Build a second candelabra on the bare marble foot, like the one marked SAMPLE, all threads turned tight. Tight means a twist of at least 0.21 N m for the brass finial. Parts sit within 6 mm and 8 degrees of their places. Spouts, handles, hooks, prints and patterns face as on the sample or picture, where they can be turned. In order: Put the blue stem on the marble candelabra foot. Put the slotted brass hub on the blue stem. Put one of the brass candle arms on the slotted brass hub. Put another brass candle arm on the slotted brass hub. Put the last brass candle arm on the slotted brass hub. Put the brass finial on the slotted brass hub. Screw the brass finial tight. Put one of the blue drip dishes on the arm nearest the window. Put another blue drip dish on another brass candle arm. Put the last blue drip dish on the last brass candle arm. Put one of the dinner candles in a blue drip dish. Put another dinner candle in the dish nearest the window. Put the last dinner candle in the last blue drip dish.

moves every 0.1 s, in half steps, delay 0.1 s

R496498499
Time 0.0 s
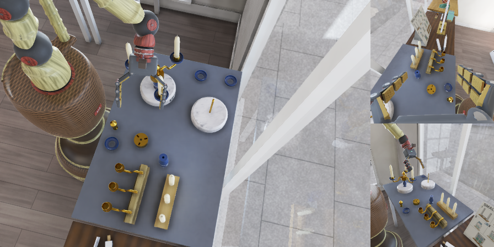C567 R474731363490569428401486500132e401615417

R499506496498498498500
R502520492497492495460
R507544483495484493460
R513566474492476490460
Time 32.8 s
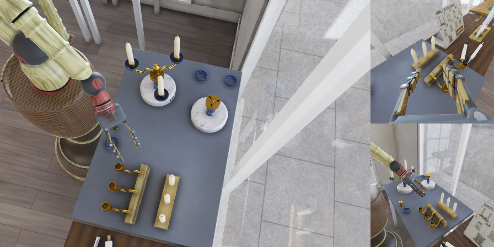C567 R460766332536566434413498451064e367655424

R426562439498540498500
R441564448498536498500
R455558459496530497500
R471544472496522499500
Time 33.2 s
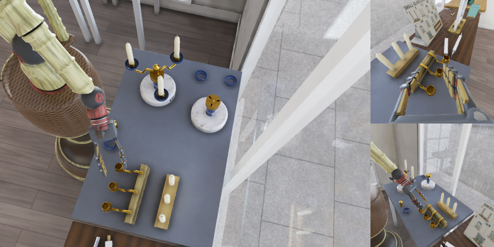C567 R446778320518565426403500476064e379656415

R485530483498514500500
R495514493
hold
R498498500
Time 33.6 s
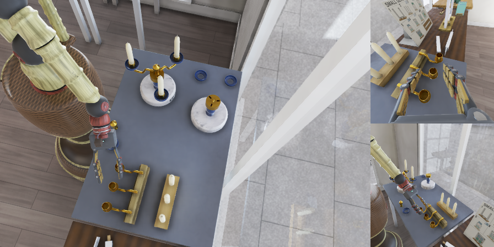C567 R442785316510564424401500487064e386657409

hold
hold
hold
hold
R498498502
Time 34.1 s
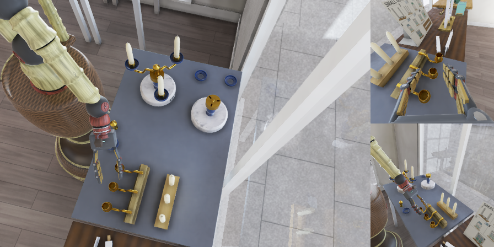C567 R442786316510564424401500486064e387657409

hold
R500498502
R500498502
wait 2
R497508495
R498522487
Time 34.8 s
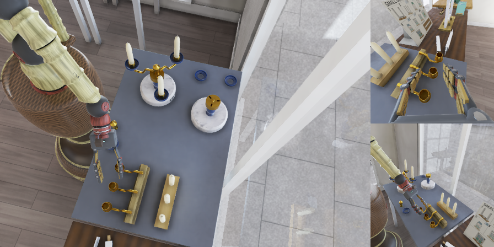C567 R442786316510564424401500486064e387657408

R500536480
R500542478498502500474
R500534482
R498524489
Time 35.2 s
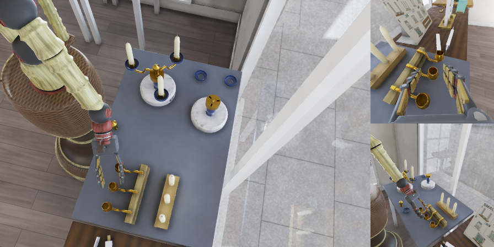C567 R443794312510564423401500487064e393660402

R497508495
hold
hold
R500496500500500500470
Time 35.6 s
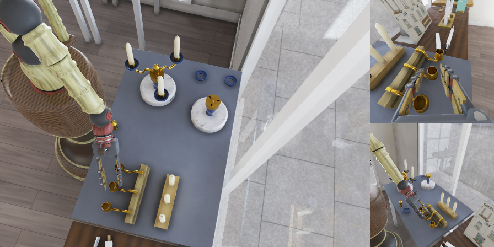C567 R442796311510563423401500487043e396662400

hold
hold
hold
hold
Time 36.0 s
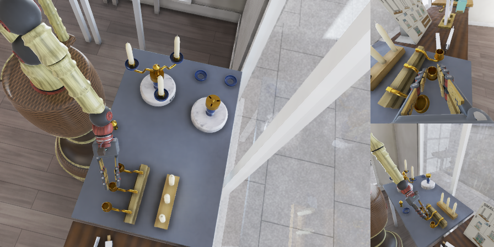C567 R443796311510563423401500487029e396662399

hold
hold
hold
R500484502
R500470502
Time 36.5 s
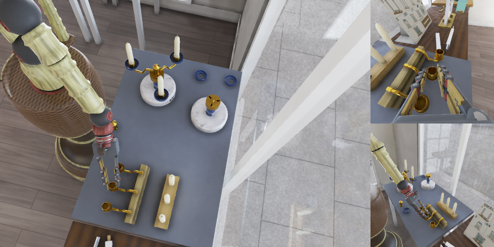C567 R443796311510563423401500487029e396662399

R498456500502498500500
R500448502502494500500
R507432507506488503500
R520416514509482508500
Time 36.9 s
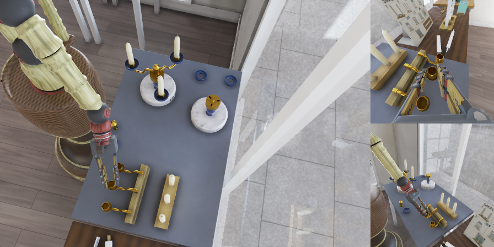C567 R443787311511565425401499484029e393656402

R538406524512474513500
R555408533512468513500
R567416542510466510500
R576424548509464508500
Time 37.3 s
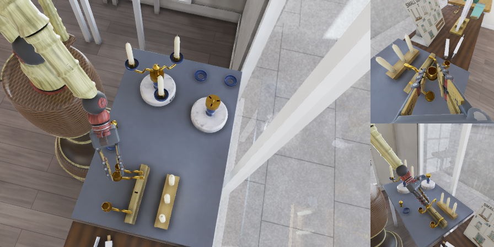C567 R451770317519571433406494466029e389641406

R583434553507464505500
R589440554506462501500
R591448557506462499500
R592454559507462497500
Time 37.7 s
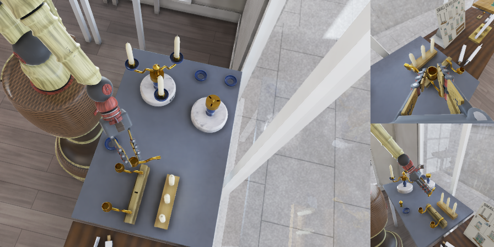C567 R469757327533575442418493444029e388629408

R594460561505462495500
R596466564504460493500
R596470564504460491500
R597476566504460491500
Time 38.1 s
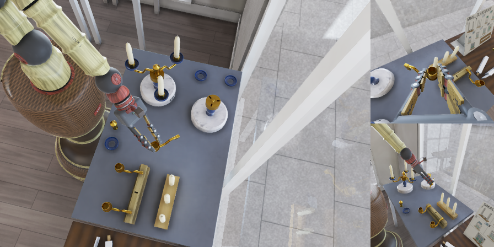C567 R488750339548575455435496424029e390624409

R597482566502460488500
R595490566502460488500
R593496565503460486500
R591504565501460486500
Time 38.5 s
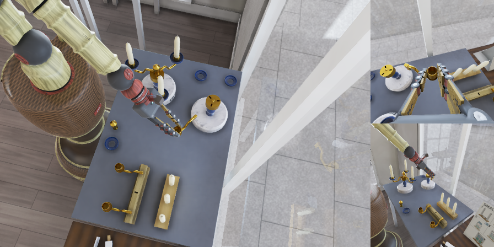C567 R507748352563572472458501409029e391629410

R589518564497460485500
R584530561494462487500
R568542550494468489500
R550546538494476491500
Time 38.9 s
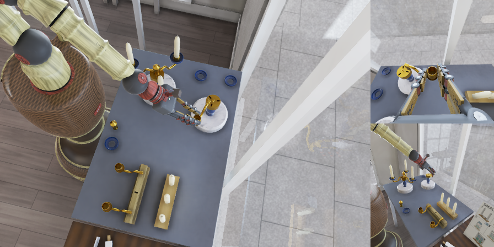C567 R525753365574566488483502401029e395645409

R526540521494484491500
R512528513495490493500
R501514504
hold
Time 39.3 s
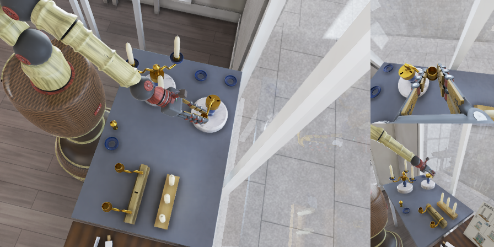C567 R531761369578562494493498400029e397659409

R498498498500500500500
hold
hold
hold
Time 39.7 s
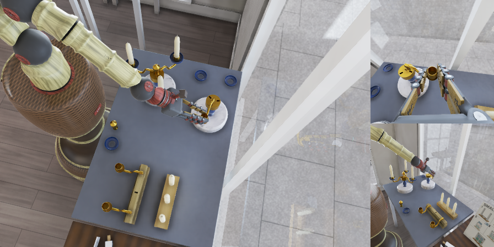C567 R531761369578563494493498400029e397660409

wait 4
R498498500
R498502500
R498506500500500500500
R498506498
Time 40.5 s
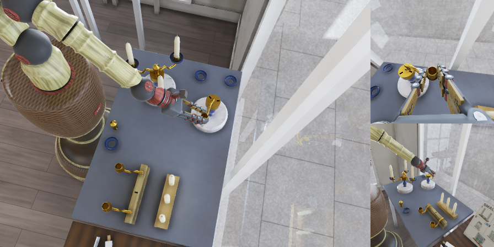C567 R531762369578563494493498400029e397660409

R498506498
R496506499
R496508499
R498508500
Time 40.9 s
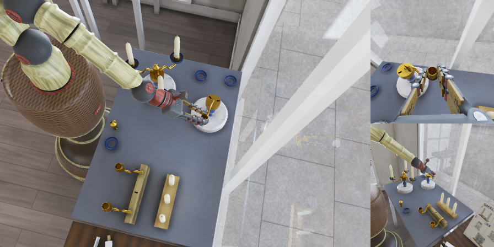C567 R531764369578563494493498400029e398661408

R498508500
R498506500
R498506500
R498494500
